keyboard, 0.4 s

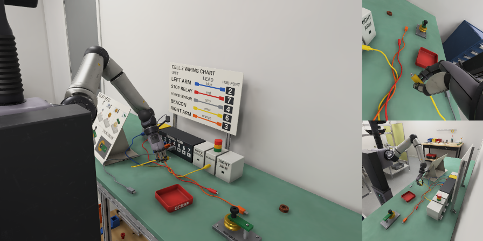R -53 484 927, 25 94 24, 27 17 -95, 10, tips 13 28 104, 17 51 106, 3 50 104, -11 45 102. Base. Camera 585, 1 32 95, 100 -4 0

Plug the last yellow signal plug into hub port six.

> d19 f7 w58 k1 q13 l5 x10
